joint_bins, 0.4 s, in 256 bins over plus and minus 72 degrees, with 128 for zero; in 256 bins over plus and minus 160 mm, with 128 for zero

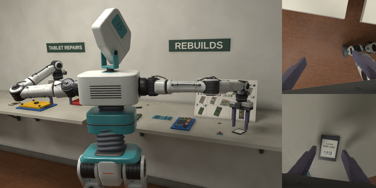R joints 83 104 -93 61 -84 82 2, 199 -765 39, 0 0 -100, -71 -71 0, 70. L joints 135 98 -107 130 104 -114 35, 269 410 179, 0 0 -100, 0 -100 0, 128. Torso joints 387. Base. Camera -1264 -326 616, 96 11 -24, 11 -99 -4

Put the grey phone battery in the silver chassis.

127 127 126 128 130 126 128 140 128 128 128 128 128 128 128 255 128 128 128 128
